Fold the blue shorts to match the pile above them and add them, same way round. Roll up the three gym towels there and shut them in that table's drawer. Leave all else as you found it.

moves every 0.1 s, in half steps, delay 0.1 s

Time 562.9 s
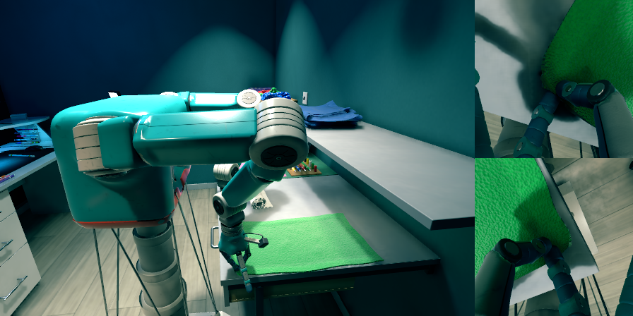C519 R494632390505600500407505465000t500488624i595500610m500496624r406500611e514524348 L490632443506600500596494474000t500512623i584500618m500499624r418500619e510531493

Rt500507499 Li498500501r502500501
Rt500508499 Li499500500
R498498499500500500500t500498498m500513499 Li499500500
R495496497501500498500t500487498m500529494 Li498500501r501500500
R495496497t500486496m500535495r498500498 Li497500501
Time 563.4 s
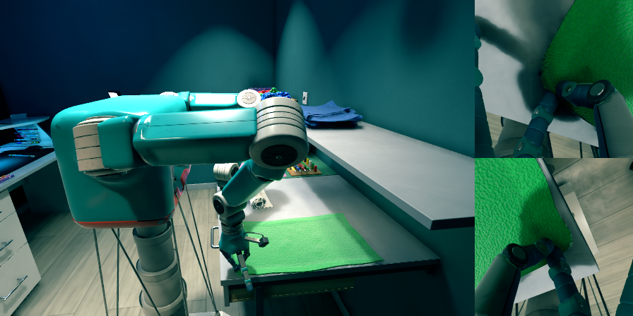C519 R494632390506600500407505465000t500490625i596500609m500499625r405500610e514524348 L490632443506600500596494474000t500512623i579500620m500499624r421500621e510531493

R496488498502500496500t500490498m500529497 Lr502500501
R497486501500500496500t500498500m500507502 Li497500501r502500501
Rt500502501m500495503 Lr502500501
R498496499501500498500m500491503
R498496499501500498500
